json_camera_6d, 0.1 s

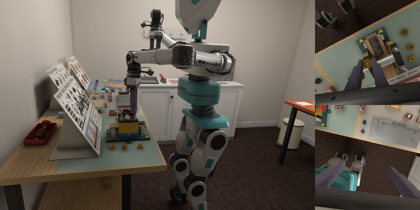R -20 -307 1366, -5 95 31, -29 -31 91, 128. L -123 19 1080, -5 95 31, -9 30 -95, 25. Base. Camera 1327, 5 -95 -31
{"right": {"position": [-0.020, -0.307, 1.366], "rotation": [-0.956, 0.041, -0.291, -0.289, -0.309, 0.906], "gripper": 0.128}, "left": {"position": [-0.123, 0.019, 1.080], "rotation": [0.994, 0.076, -0.075, -0.094, 0.302, -0.949], "gripper": 0.025}, "base": [0.000, 0.000, 0.000]}

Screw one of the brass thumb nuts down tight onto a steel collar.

{"right": {"position": [-0.020, -0.307, 1.366], "rotation": [-0.956, 0.041, -0.291, -0.289, -0.309, 0.906], "gripper": 0.128}, "left": {"position": [-0.123, 0.020, 1.078], "rotation": [0.988, 0.091, -0.123, -0.145, 0.298, -0.944], "gripper": 0.037}, "base": [0.000, 0.000, 0.000]}
